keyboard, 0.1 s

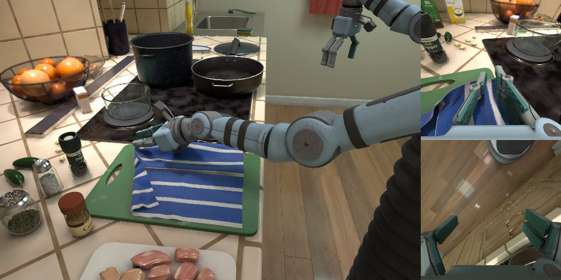R 429 321 954, 0 100 0, -82 0 -58, 120. L -195 422 645, -78 45 43, 45 -7 89, 16. Camera 1376, -1 55 84, 100 2 0

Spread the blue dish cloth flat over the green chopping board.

L> a1 r8 w2
